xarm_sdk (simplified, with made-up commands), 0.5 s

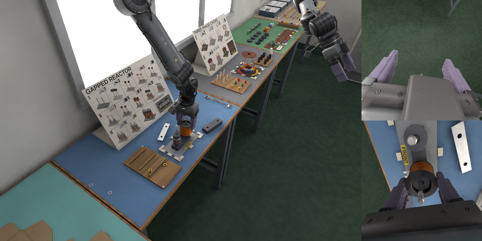R 126 -432 89, 0 0 -100, -98 -22 1, 58. L 563 0 334, 71 1 -71, 0 -100 0, 94. Base. Camera 647 -1016 799, -52 54 -66, 73 68 -1
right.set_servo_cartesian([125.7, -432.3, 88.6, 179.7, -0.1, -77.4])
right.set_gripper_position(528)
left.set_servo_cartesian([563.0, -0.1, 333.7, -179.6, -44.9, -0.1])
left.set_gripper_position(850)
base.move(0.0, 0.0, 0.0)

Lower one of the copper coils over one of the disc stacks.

right.set_servo_cartesian([125.8, -432.6, 75.6, 179.9, -0.6, -77.4])
right.set_gripper_position(665)
left.set_servo_cartesian([563.0, -0.3, 333.9, -179.7, -44.9, -0.1])
